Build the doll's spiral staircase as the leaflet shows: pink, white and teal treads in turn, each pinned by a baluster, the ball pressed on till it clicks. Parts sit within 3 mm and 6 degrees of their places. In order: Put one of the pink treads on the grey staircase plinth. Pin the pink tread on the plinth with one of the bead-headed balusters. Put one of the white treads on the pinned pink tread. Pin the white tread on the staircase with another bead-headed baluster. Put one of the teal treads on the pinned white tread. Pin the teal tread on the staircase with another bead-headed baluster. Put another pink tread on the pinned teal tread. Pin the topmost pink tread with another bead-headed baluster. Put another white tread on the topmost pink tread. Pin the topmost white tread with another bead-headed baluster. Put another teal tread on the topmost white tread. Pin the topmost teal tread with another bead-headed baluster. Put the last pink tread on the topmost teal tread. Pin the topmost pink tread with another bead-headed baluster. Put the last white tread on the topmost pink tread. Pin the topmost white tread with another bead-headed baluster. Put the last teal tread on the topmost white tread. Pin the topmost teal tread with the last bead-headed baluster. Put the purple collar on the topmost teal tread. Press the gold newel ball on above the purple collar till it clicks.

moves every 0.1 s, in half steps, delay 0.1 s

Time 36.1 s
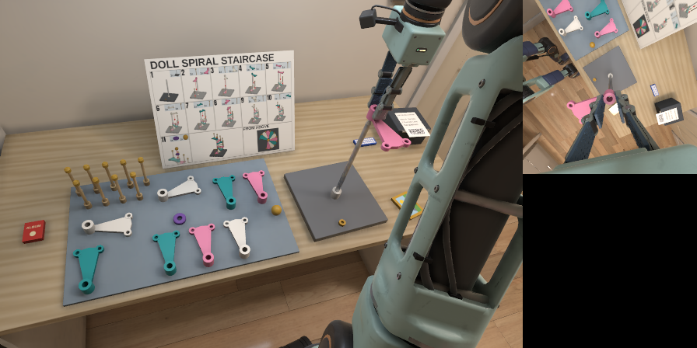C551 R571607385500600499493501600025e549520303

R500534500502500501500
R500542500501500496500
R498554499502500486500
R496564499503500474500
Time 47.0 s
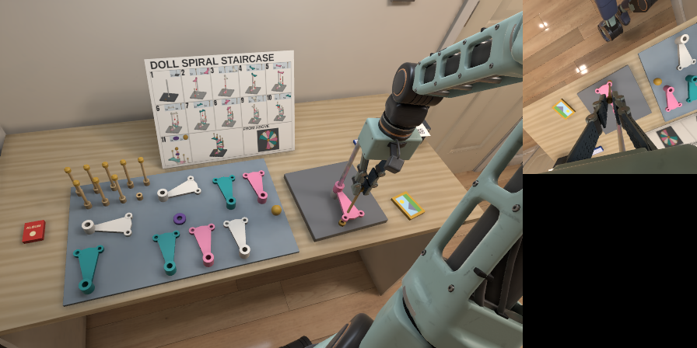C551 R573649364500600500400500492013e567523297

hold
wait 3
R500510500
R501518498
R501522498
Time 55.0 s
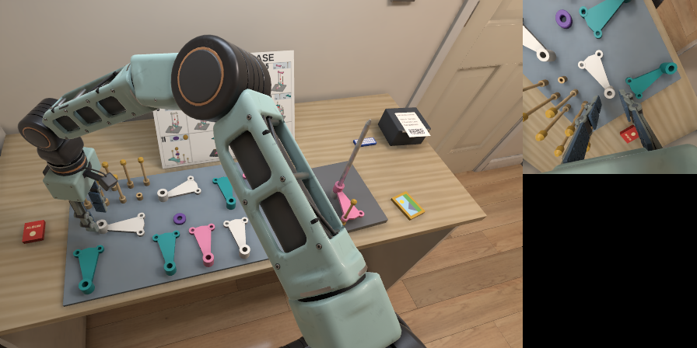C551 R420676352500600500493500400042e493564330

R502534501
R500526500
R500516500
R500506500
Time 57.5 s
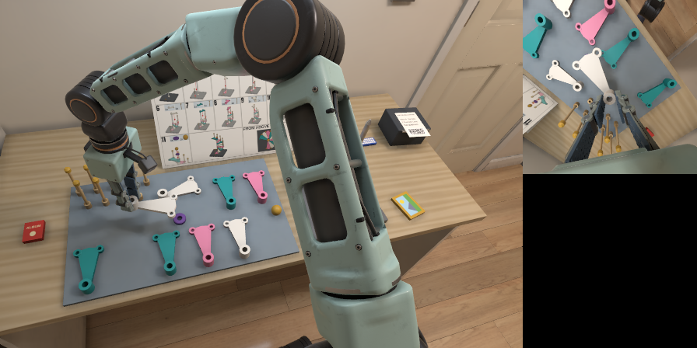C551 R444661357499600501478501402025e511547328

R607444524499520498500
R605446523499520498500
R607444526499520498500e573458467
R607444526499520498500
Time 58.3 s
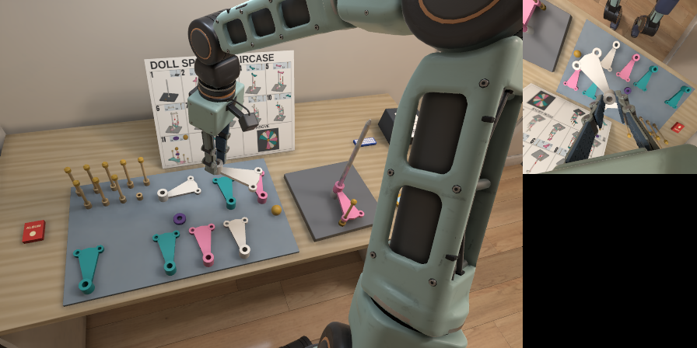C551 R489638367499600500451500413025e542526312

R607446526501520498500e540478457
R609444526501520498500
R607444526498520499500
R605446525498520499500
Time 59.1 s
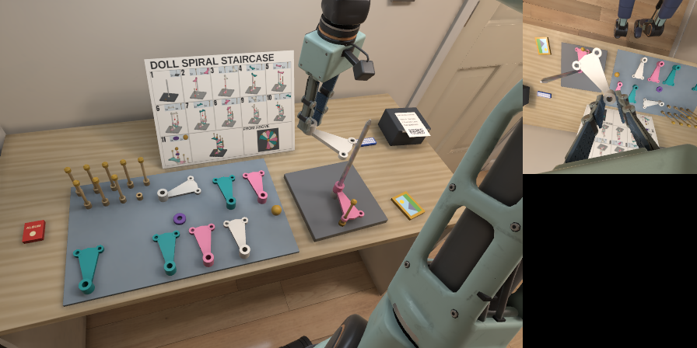C551 R536613377500600501427500431025e556518295

R597456523501518498500e529508501
R578468518501514498500
R557480513501510498500
R533494509501506498500
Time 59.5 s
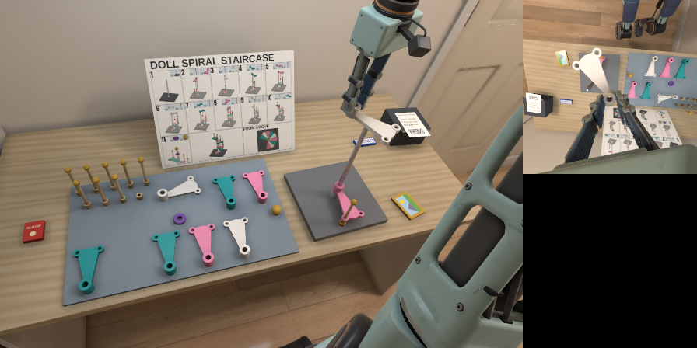C551 R558603382499600500419500442025e562520296

R517502505501504498500
hold
hold
hold
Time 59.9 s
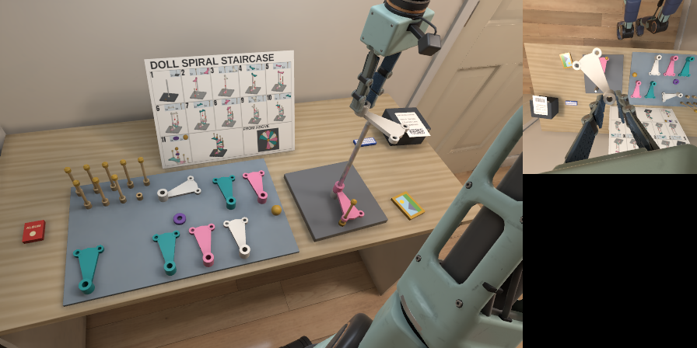C551 R562603383500600500417500444025e563520296

hold
hold
R511504505
R523510508
R532514512
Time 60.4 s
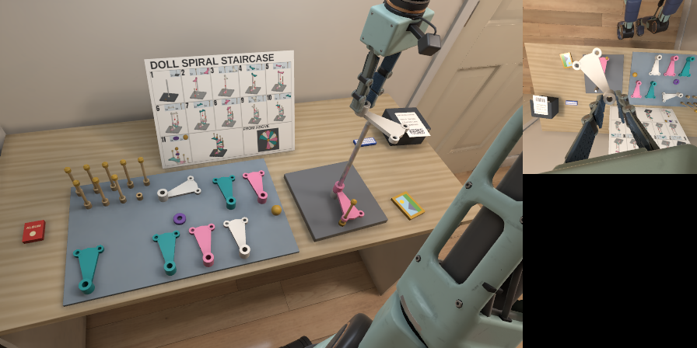C551 R563603383500600500417501444025e563521297

R536516514500502500500
R529520510
R515526506
R505530503
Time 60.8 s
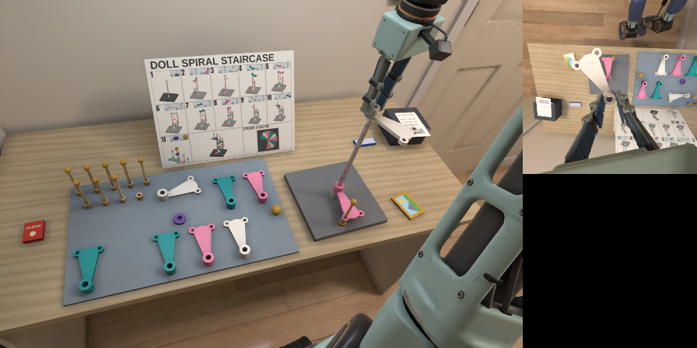C551 R570607386500600500417500445025e566523299

R502532501
R501542498505500503500
R501550498511500507500
R501560498519500513500e528498472
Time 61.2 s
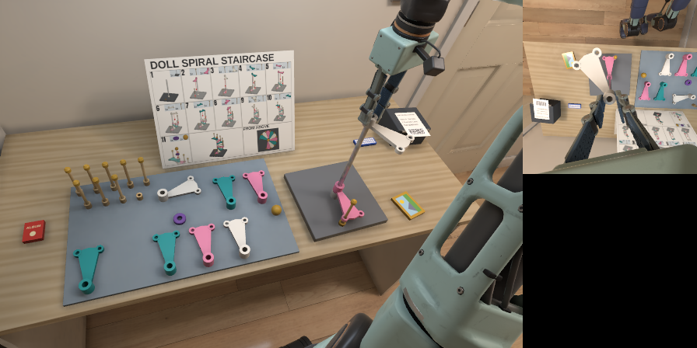C551 R570615386499600501417500445025e568524300

R501568496526500517500e539500463
R503572495530500520500
R501572496530500520500
R501572496528500520500
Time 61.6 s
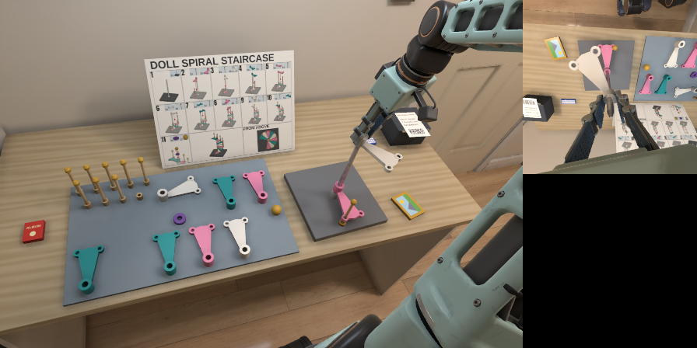C551 R571628386489598517417500445025e576525293

R501574496528500520500
R501578496519500513500
R501578498
R498584499
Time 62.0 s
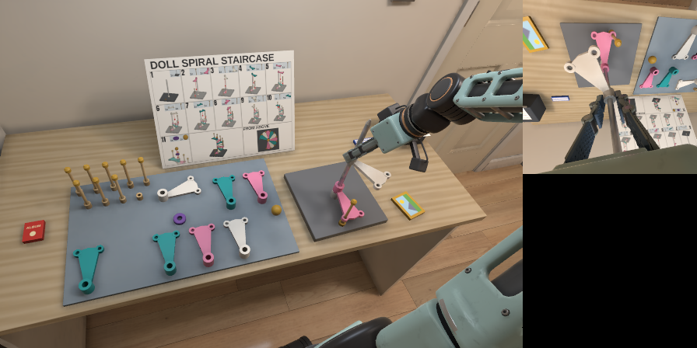C551 R572646385475589538417500445025e589532289

R498580499500500500500
R499568498
R498552499
R498534499
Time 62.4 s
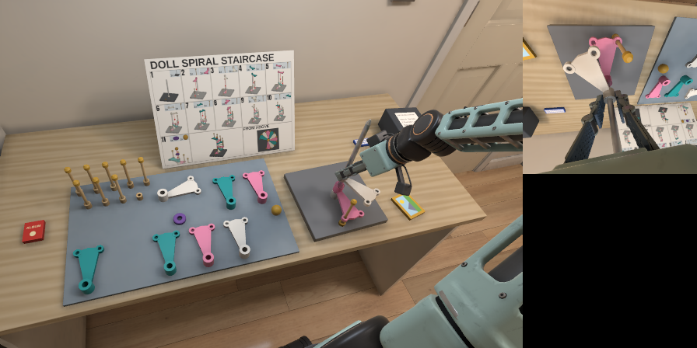C551 R572662385475589538417500445025e595540296

R498520499
hold
R500502500
hold
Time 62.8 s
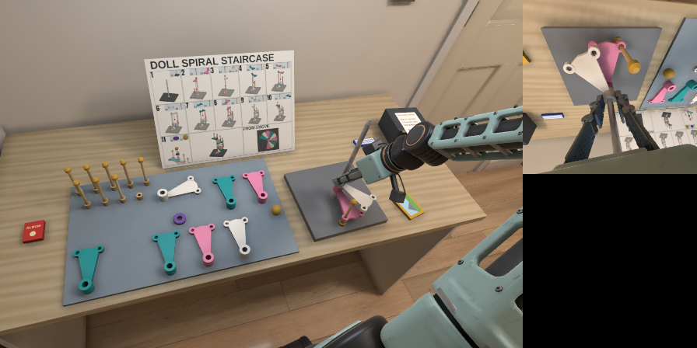C551 R572669385475589538417500445025e596543298

hold
R498500499500500500515
hold
hold
R502500501
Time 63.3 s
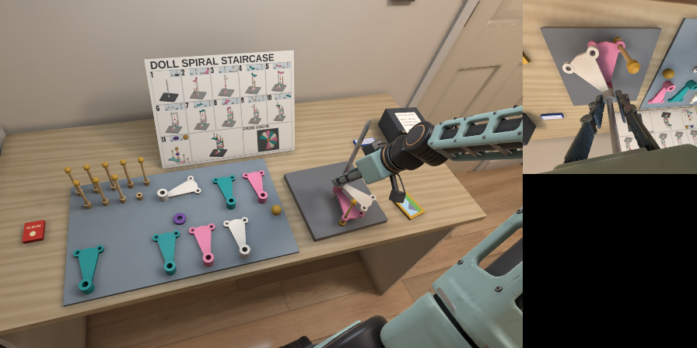C551 R572669385475589538417500445033e596543298

hold
hold
R503494497
R504482493
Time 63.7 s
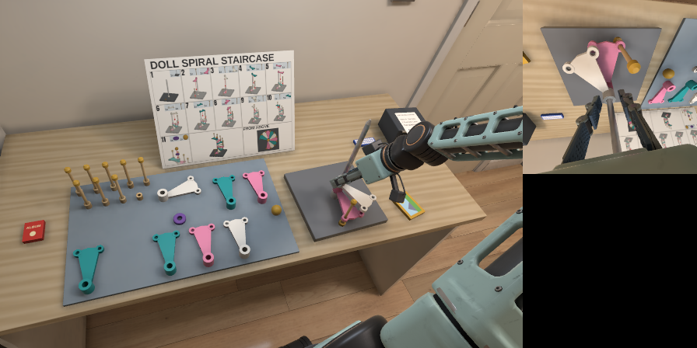C551 R572669385475589538417500445040e596543298

R510462486
R517440475
R512424462496498499490
R495414449493496496500
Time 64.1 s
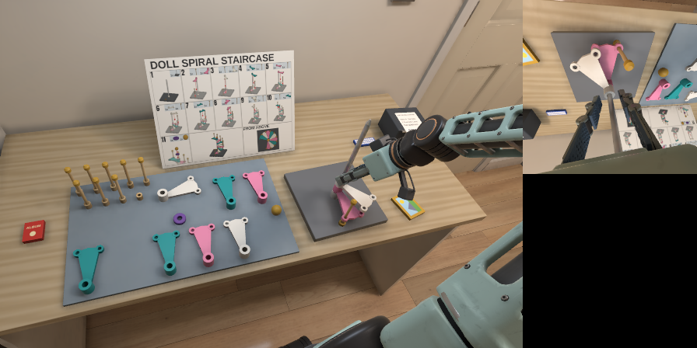C551 R574661382475589538417500445040e595538292

R463428445486494490500
R428452444479490486500
R402476449475486483500
R388494452474486481500e408464528
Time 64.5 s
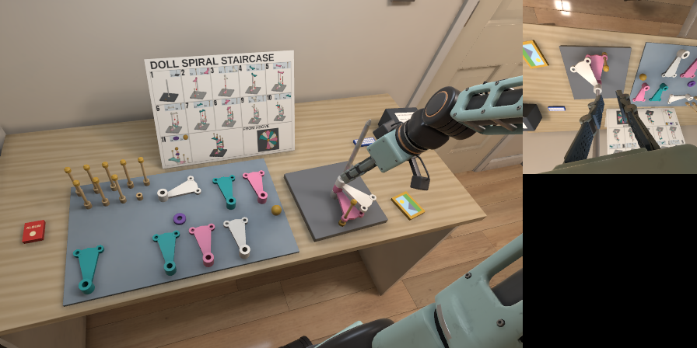C551 R569646371479593531418501442030e580523283

R384504461475486483500e422480537
R380508475479486484500e432492546
R379508489485486488500
R379506503488486491500
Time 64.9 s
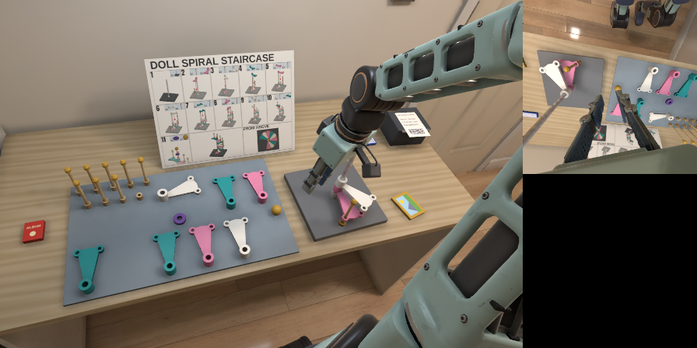C551 R544645362490599512425500434030e562518291

R379506512490486491500
R381508519493486494500
R378508522495486497500
R380506522497488497500
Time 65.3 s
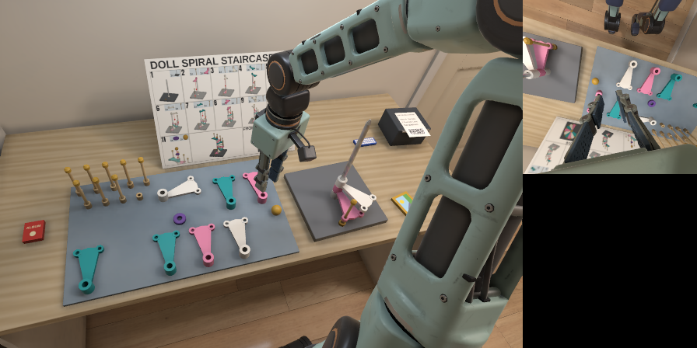C551 R514647364498600502433500426030e551522304

R378506522499488498500e449536559
R380506522500486500500
R383508521500486500500
R381508519502488501500
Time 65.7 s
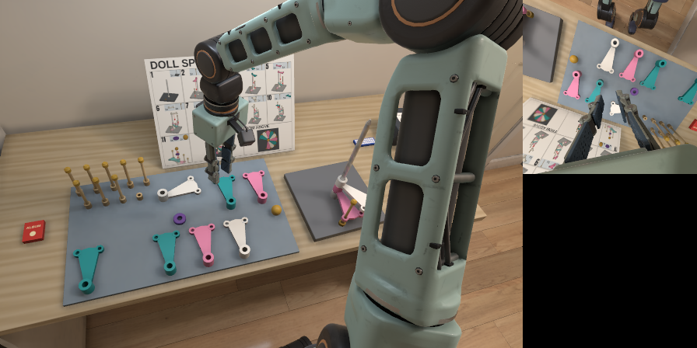C551 R488648369500600500441500419030e539530318

R381506514501488502500
R382506510501486502500
R380508508502486501500
R377508503502486501500e422556523
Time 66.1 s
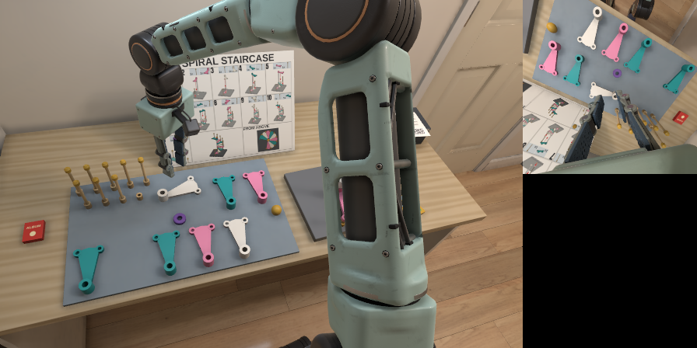C551 R461649373500600499449500414030e523540326

R384510501502488501500
R393512499501490502500
R411516499501490502500
R438520498
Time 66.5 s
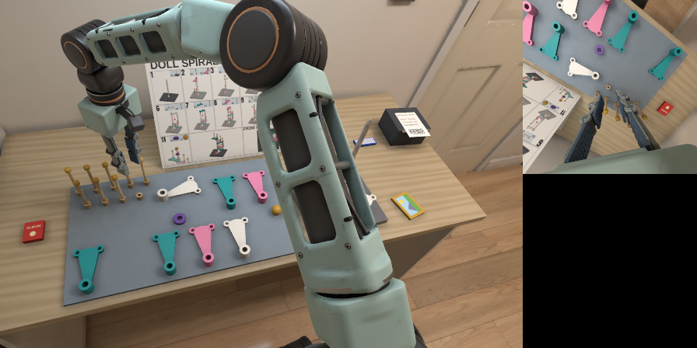C551 R436651373501600499457500410030e505553330

R467522500501496502500
R487518501
R499510502
hold
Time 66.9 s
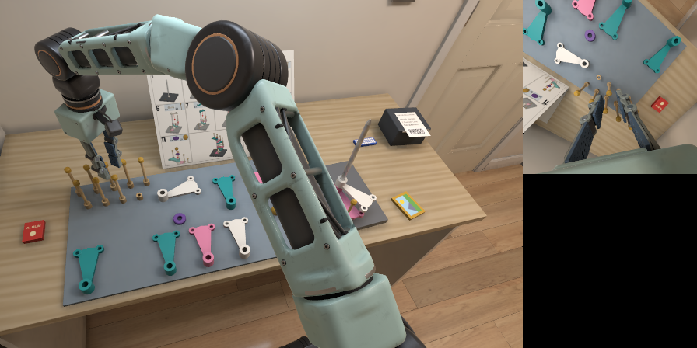C551 R427656373500600500461500408030e498559330

hold
R500500500
hold
hold
R500512500
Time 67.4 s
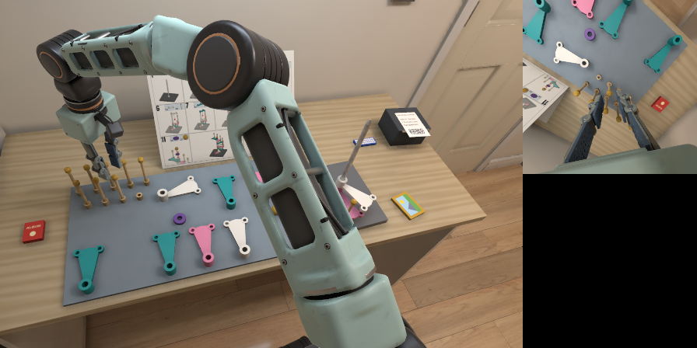C551 R427656373500600500461500408030e498559330

R502522501
R502532501
R500536500
R500528500
